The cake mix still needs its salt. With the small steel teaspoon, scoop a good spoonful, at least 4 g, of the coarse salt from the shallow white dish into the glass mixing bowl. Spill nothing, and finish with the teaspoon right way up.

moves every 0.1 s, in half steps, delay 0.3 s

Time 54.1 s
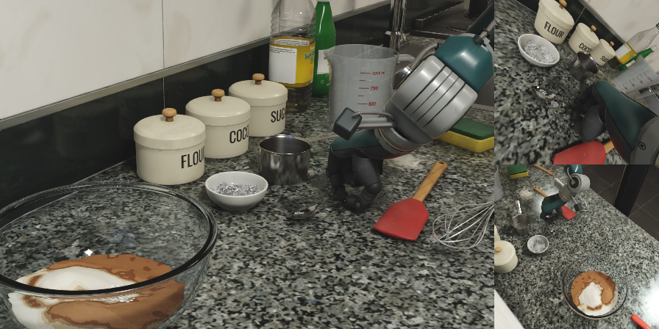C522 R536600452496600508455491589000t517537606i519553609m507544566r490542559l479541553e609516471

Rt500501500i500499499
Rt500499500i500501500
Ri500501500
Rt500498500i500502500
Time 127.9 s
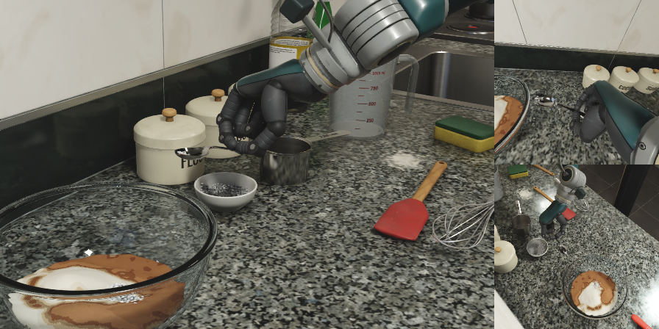C522 R496574431461587470436498577000t518537606i519553608m507545565r490542559l478541553e603515468

R465488440514472493500
R470488447517476489500e451480454
R475486456521482488500
R480484465526488488500
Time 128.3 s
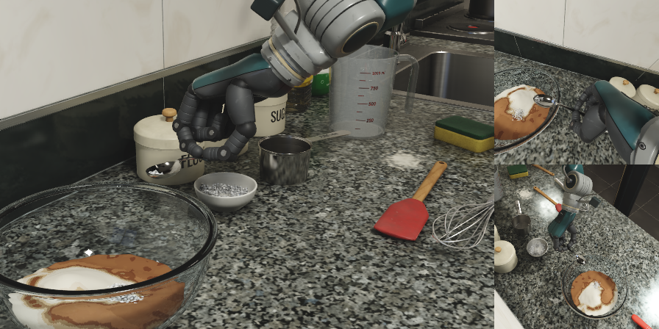C522 R487571417474591468419497559000t518537606i519553608m507545565r490542559l478541553e593513461

R488486473530492489500
R490486478534494487500
R490484480536496487500
R493484481534498487500
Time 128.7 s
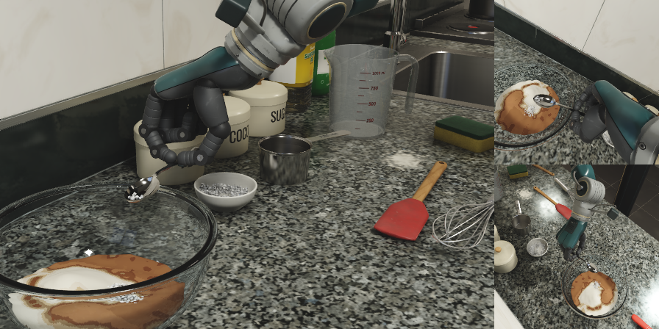C522 R482569409486597481412497548000t518537606i519553608m507545565r490542559l478541553e582509452

R495486481534498487500
R495486481536500487500
R495484481536500487500
R496486482534500487500e467488429
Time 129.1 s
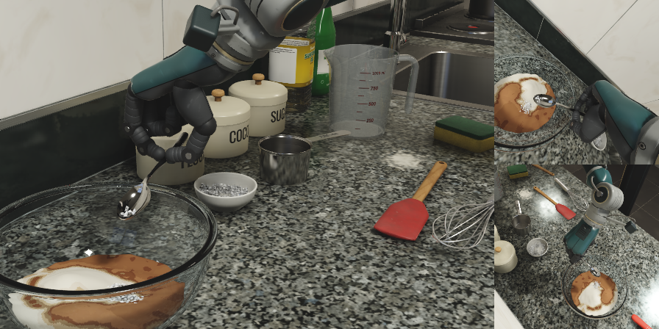C522 R480566406497600506410494544000t518537606i519553608m507545565r490542559l478541553e574505441

R496486482534500487500
R497486482536500487500
R497490482536500487500
R496490482534500487500
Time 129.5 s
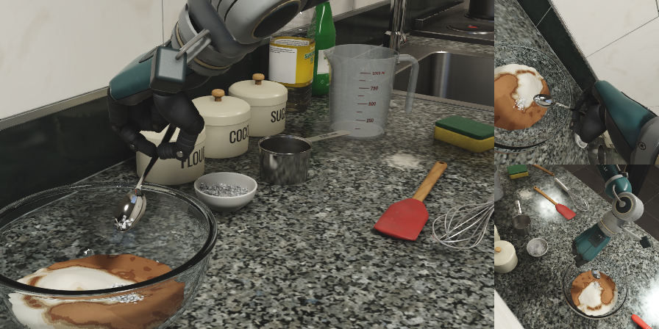C522 R479563403507595532410492542000t518537606i519553608m507545565r490542559l478541553e567502427

R496488482534500487500
R496488482536500487500
R496490482534500487500
R498490484532500488500
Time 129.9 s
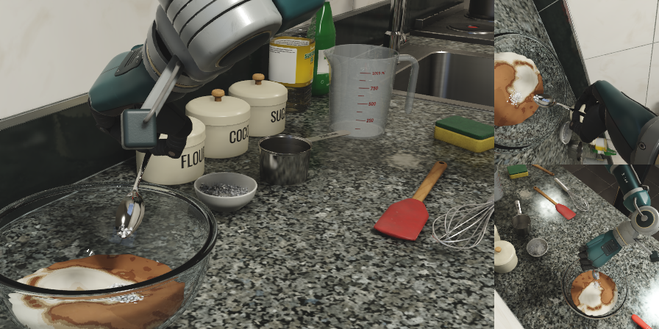C522 R478560400517580557409492540000t518537606i519553608m507545565r490542559l478541553e561503407

R499490485529500491500
R500492487523500493500
R502496493515500494500
R503496497509498497500
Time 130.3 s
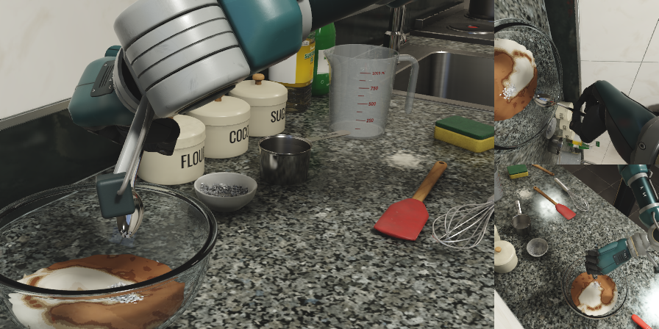C522 R477558397524564573408491538000t518536606i519553608m507545565r490542559l478541553e560507394

R504496499
hold
R506498498
hold
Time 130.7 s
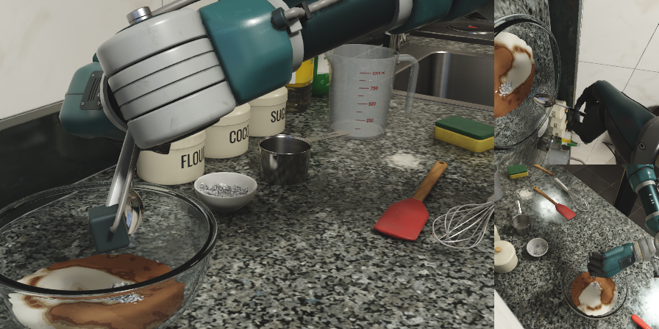C522 R476557396526556579407491537000t518536606i519553608m507545565r490542559l478541553e560511386

hold
hold
hold
hold
R506498500
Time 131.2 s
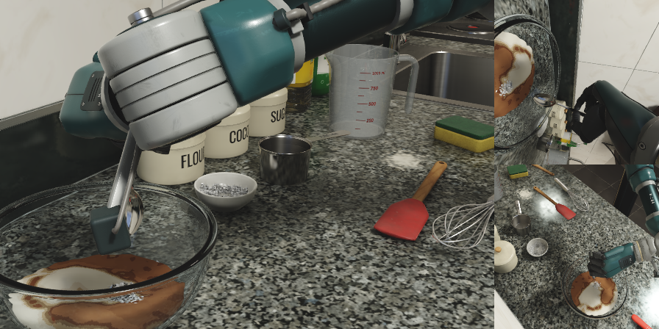C522 R476557396526556579407491536000t518536606i519553608m507545565r490542559l478541553e560511386

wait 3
R505494509496502501500
R507488519491506503500
R508480538482508509500
R508474550473510512500
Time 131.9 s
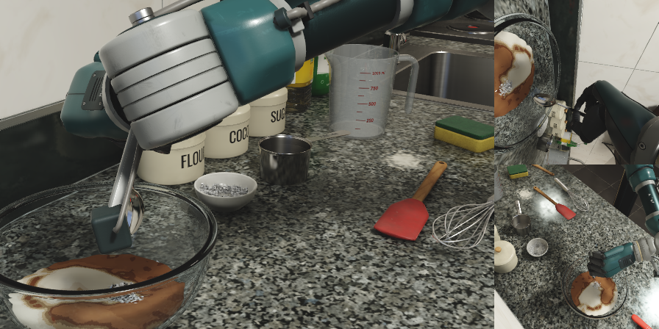C522 R477557396526556579407491537000t518536606i519553608m507545565r490542559l478541553e560511386

R511470558469512514500
R513474557471514513500
R519482551475520514500
R524494542478524515500
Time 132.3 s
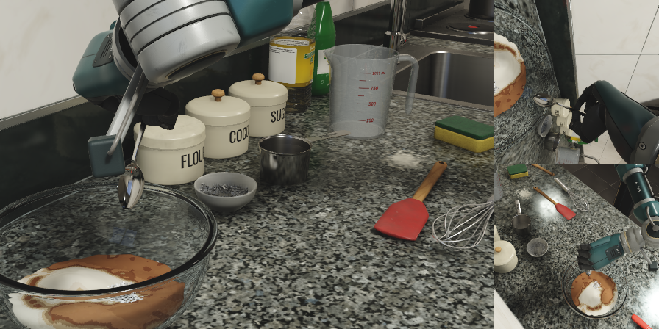C522 R477553405526569567411491544000t518536606i519553608m507545565r490542559l478541553e560505398

R531504537480526516500
R536508538483528517500
R537510537485530516500
R537510535484530514500
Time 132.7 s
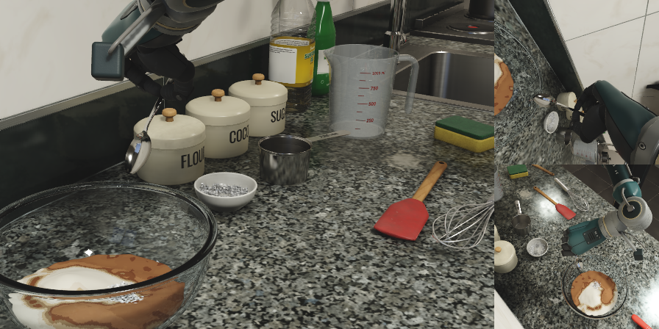C522 R481551415526583549420491559000t518536606i519553608m507545565r490542559l478541553e563500413

R536510534484530514500
R537512535484530514500
R537514535487532511500
R539518537491534510500
